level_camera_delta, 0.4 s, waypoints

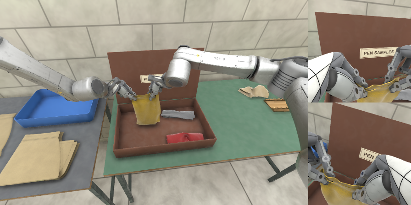R -15 438 506, -34 94 -3, -11 -1 99, 0, tips 17 40 135, 26 53 135, 9 54 136, -11 46 60. L -100 434 498, 61 78 11, 17 0 -98, 0, tips 17 -39 136, 26 -51 135, 9 -53 137, -11 -46 60. Base. Camera 1509, 0 69 73, 100 0 0

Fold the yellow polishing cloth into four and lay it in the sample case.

R510520460500500500500t503524491i496489495m497488493r500500500 L500520460500500500500t503475490i496508497m497512493r500500500 B500501500
